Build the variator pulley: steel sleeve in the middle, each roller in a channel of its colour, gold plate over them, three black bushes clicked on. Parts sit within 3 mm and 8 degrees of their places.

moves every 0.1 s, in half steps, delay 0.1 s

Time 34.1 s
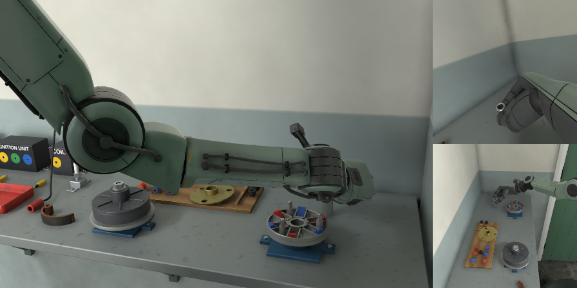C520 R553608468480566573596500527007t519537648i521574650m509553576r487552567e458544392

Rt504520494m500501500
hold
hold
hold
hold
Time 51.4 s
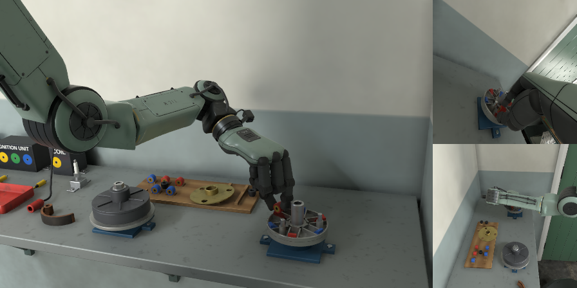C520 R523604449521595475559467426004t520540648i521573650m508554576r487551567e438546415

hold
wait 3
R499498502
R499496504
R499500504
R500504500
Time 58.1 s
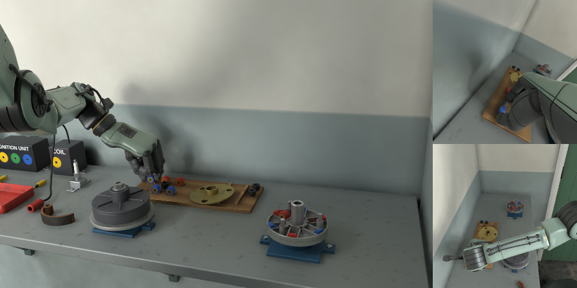C520 R449616518513598518594493467005t520539649i521574651m508552589r487548580e410543430

Rt500504499i501493498m500500499r500500499
Rt501507498i502488497m500500496r500500496
Rt501510497i502487496
R499494498i502488497m501500496r500500496
R497484497m501500496r500500497
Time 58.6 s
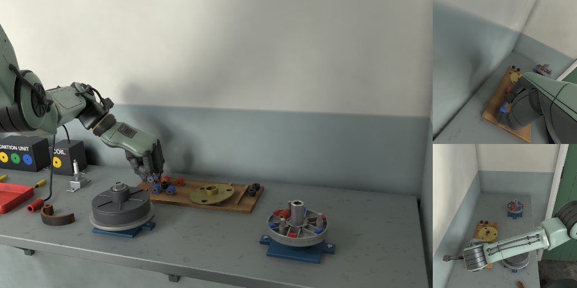C520 R449616518513598518594493467004t520539649i521572650m508552586r487548576e410543430

R505470488500498500500i502490497r500500497
R520458474501492502500i501490497m500500496r500500497
R541458460499486504500m500500496r500501497
R560466451500478506500
R571476446502472506500m500500496r500501497
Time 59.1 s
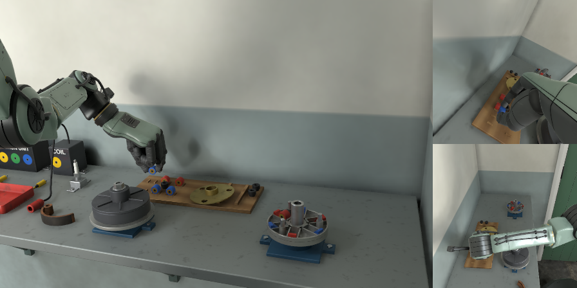C520 R453607513511598518596495473004t519539649i521571650m508552581r487549572e412548421

R578484442502466508500
R582490441501460510500
R582492443501458510500m500501498r500501498
R577492447498460509500
R570494453498460509500
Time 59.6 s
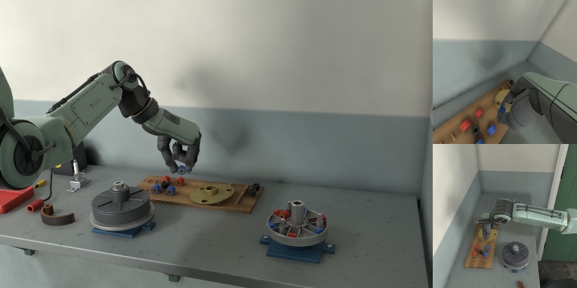C520 R476603496493598519599505511004t519539649i521572650m509553576r487550568e419555397

R567494455498460509500m500501500r500501499
R567494455496460507500
R567494457496460507500
R567496455494460508500
R571494454494458508500
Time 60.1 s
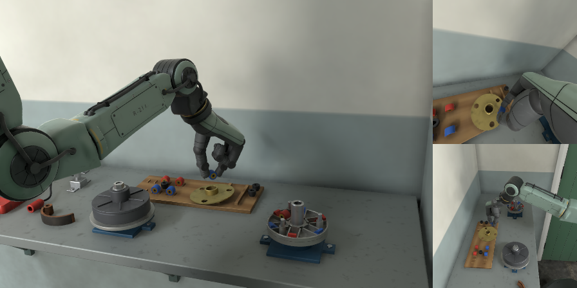C520 R493601485479597511589514544005t519539649i521572650m509554576r487551567e425555395

R576494451492456508500
R581494448490454509500
R588494442490450509500
R595492436489450507500
R596494433491456504500
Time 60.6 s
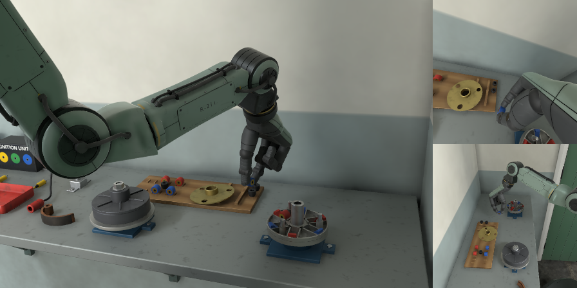C520 R514600470470595493560525576005t519539649i521572650m509554576r487551567e446548401

R588500435490464503500
R570510442492476502500
R546518457496486501500
R520522474
R499518490499498498500
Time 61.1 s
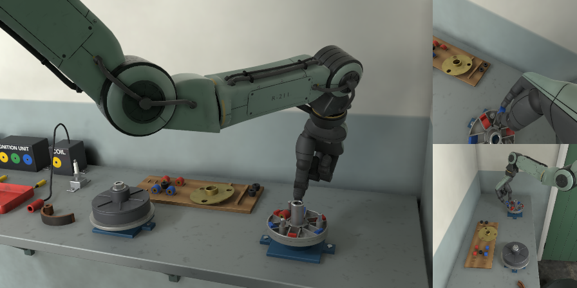C520 R536601453470593477534533588005t519539649i521572650m509554576r487551567e469535403

R495512497
R498506501
hold
hold
hold
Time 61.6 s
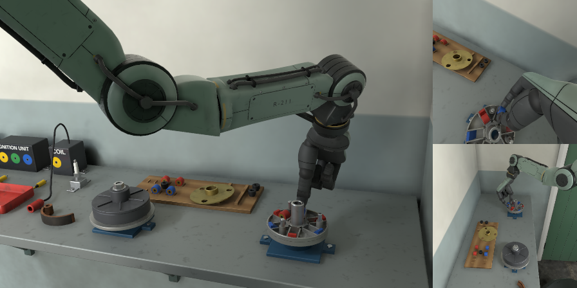C520 R536604452471593477534533588005t519539649i521572650m509554576r487551567e469536402

hold
hold
Rt501507498i501494498
Rt500502500i500499500
Rt500499500i500501500
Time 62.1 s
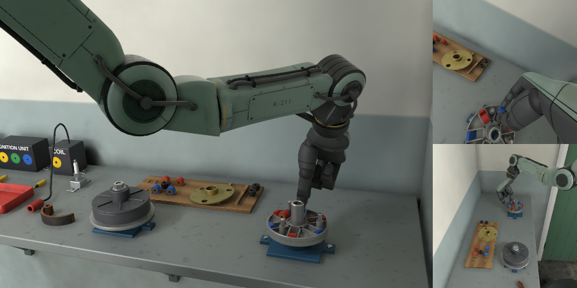C520 R536604452471593477534533588005t519539649i521572651m509554576r487551567e468536402

hold
Rt500499500
Rt500499500i500501500
Rt500496500i499504500
hold
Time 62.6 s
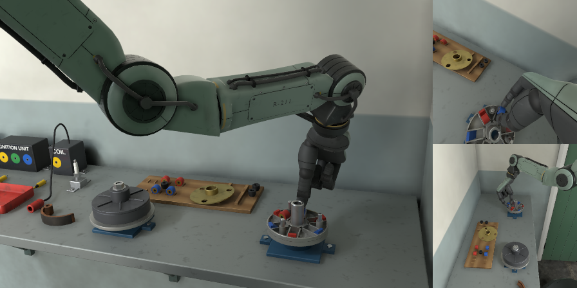C520 R536604452471593477534533588009t519536649i521574651m509554576r487551567e468536402

Ri499504500m500499502r500499502
Rt500501500m500501504r500498506
R500496500i500500499m500500506r500498509
R503486503m500497507r500498509
R499478511500502500500m499498508r500499506
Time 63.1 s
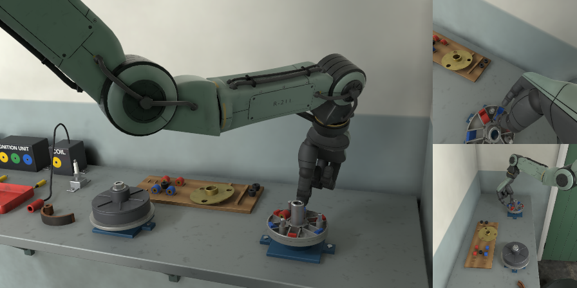C520 R536604452471593477534533588012t519535649i520578650m509554581r487549574e468536402

R479476528501508498500m499500505r500500504
R452480546503514497500m499501504r500500502
R428490558507526496500m500500503
R415498564509538496500m500500502
R411504563511546495500m500500502
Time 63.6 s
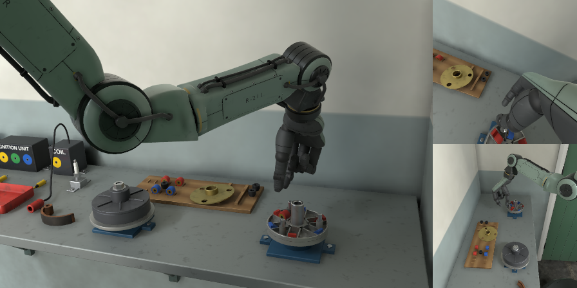C520 R522599465471595487552527581010t519535649i521577650m508552589r487548579e453545402

R413508560513552493500
R417508555512550491500
R426508549510546491500
R432508547508546492500
R433508545506544490500
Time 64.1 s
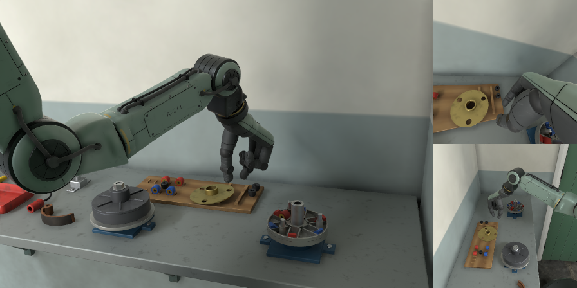C520 R502601479477597508583515554010t519535649i521577650m508552590r487548579e433553397

R437508544506542490500
R437506544506542490500
R437506544503540489500
R436506546503540489500
R436508546503540489500
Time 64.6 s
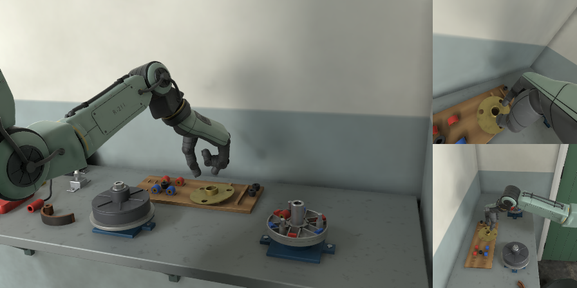C520 R483603493495598519599502513010t519535649i521577650m508552590r487548579e420555397

R432506549501540489500
R426506555499542490500
R421508560499542490500
R426508557500536492500
R436506548498526494500
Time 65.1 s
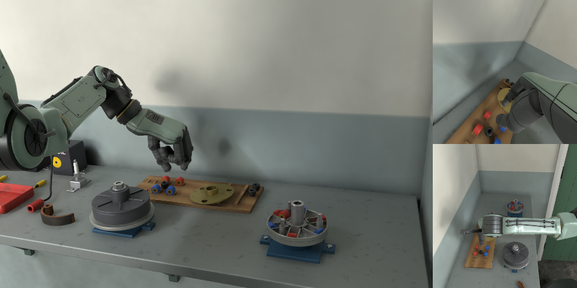C520 R463605508514597518596491475010t519535649i521577650m508552590r487548579e415550416

R455504533499516496500
R472500520499510498500
R488500509
hold
R500500500
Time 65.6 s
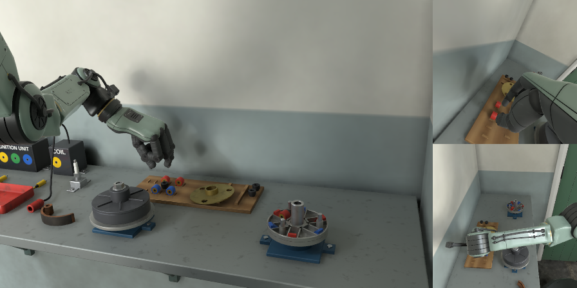C520 R456605513518597516594489466010t519535649i521577650m508552590r487548579e412546424

hold
hold
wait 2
R502510501
R505522503
R505536505
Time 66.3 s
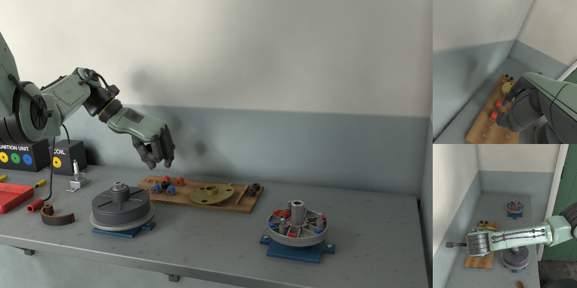C520 R456606513517597516594489467010t519535649i521577650m508552590r487548579e412546424

R508544506
R508538506
R505526503
R502512501
hold
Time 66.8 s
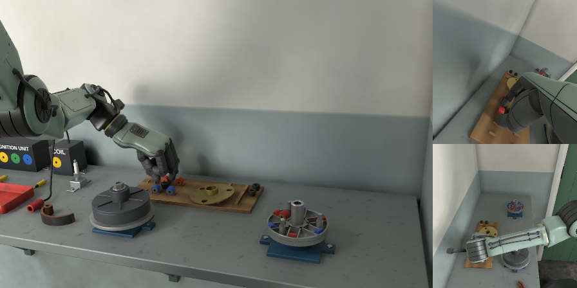C520 R458616514517597516594489467010t519535649i521577650m508552590r487548579e413544428

hold
hold
hold
Rt501499499
hold
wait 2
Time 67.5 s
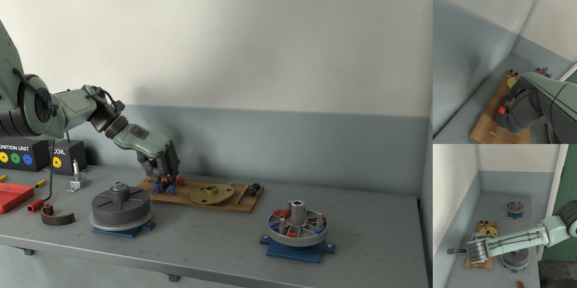C520 R458616514517597516594489467011t520535648i521577650m508552590r487548579e413544428

Rt500500501
hold
Rt499503501i500497501
Rt499505500
Rt500506500i501495500
Rt500506500i501493500
Rt500501499i500497499
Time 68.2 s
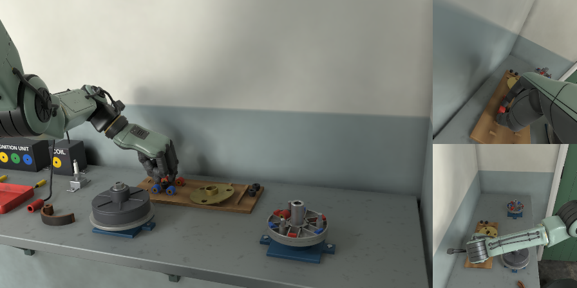C520 R458616514517597516594489467005t519539649i521574651m508552590r487548579e413544428

Rt501504498i501494498m500500499
Rt501508497i501491497m500500496r500500497
R498498501t501511497i502489497r500500496
R498488499m500500496
R500476492m500500496r500500497
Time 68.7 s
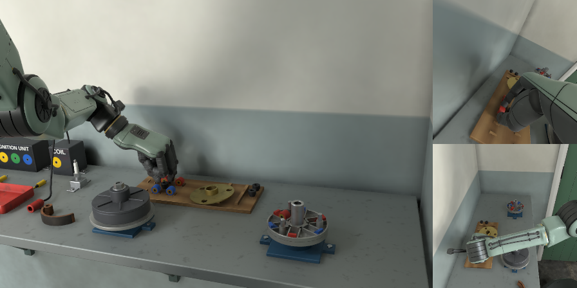C520 R458616514517597516594489467004t519539648i521572650m508553586r487548576e413544427

R522466474501498502500i501491497m500500496r500500497
R547462452501496504500m500500496r500500497
R570468436502492508500m500500496r500501497
R584474428503488510500t502511497m500500496r500501497
R593478422501486510500
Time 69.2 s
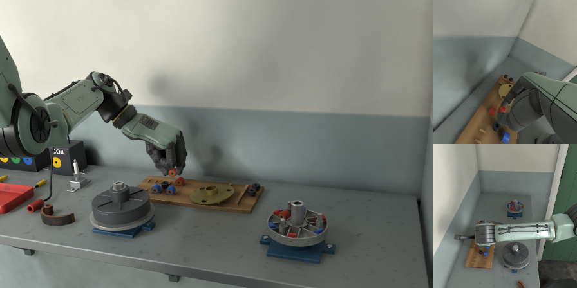C520 R470607503511598518596494471004t519539648i521572650m508553580r487549572e417552411

R598478418501486512500m500500497r500501497
R599480420504484514500
R596482423504482514500m500501498r500501498
R592482426502482514500
R591482428499484513500m500501499r500502499
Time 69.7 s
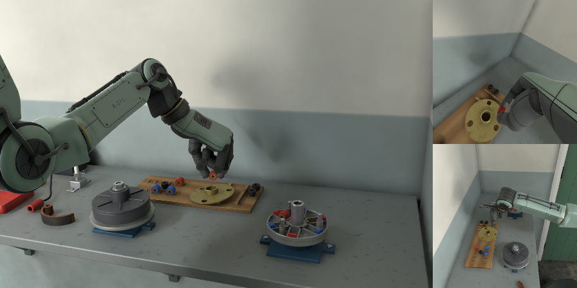C520 R493601484496598521599507485004t519539648i521572650m508553577r487550568e422555398

R591482430499484513500
R593482428500482515500
R594482426500482515500
R597482423497484513500
R601484420497484513500
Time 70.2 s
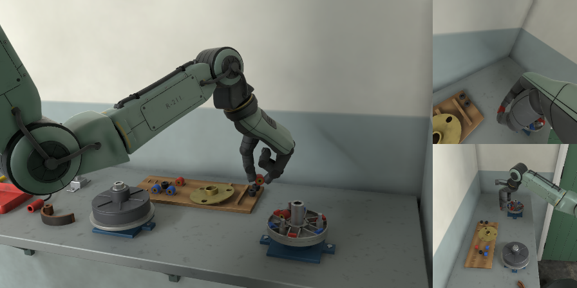C520 R522596461477596518597523504004t519539648i521572650m508554576r487552567e439552396

R600490418499486511500
R591504422498488509500
R563530442498492507500
R534546464499494502500
R509542485498498501500
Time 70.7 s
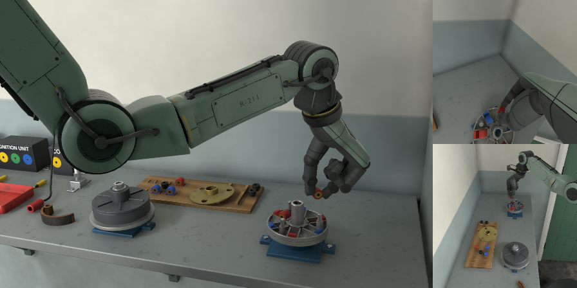C520 R544599442465593514593533515004t519539648i521572650m508554576r487552567e457545394

R494528500
R492514502
R494508502
hold
hold
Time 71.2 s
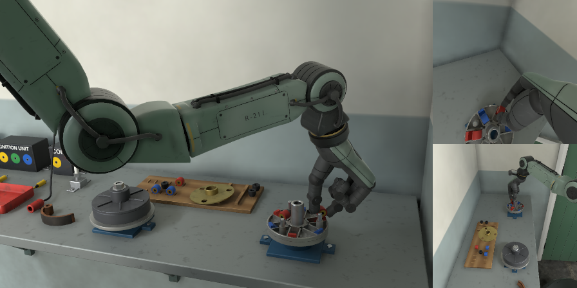C520 R544604441465593513593533515004t519539648i521572650m508554576r487552567e456545394

hold
hold
hold
R500496500
R500494500
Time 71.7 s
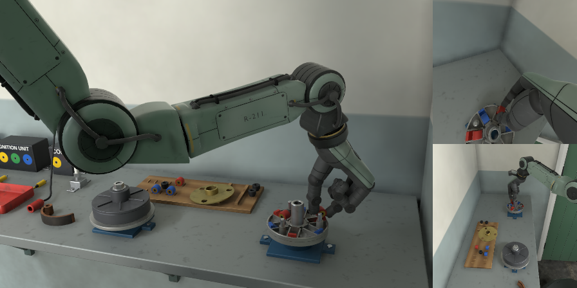C520 R544604441465593513593533515004t519539648i521572650m508554576r487552567e456545394

R500498500
R498504501
hold
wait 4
Rt501505499i501495499
Rt501500500i500499500
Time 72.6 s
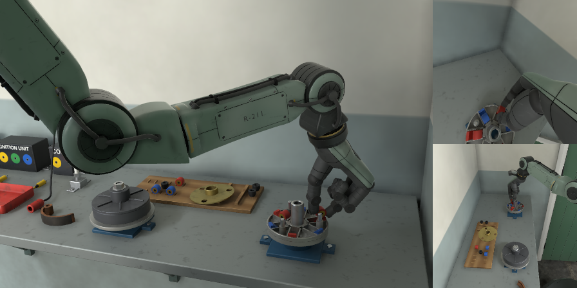C520 R544604441465593513593533515005t519539648i521572650m508554576r487552567e455546394

Rt500499500i500501500
hold
Rt500499500i500501500
Ri500501500
Rt500497500i500503500
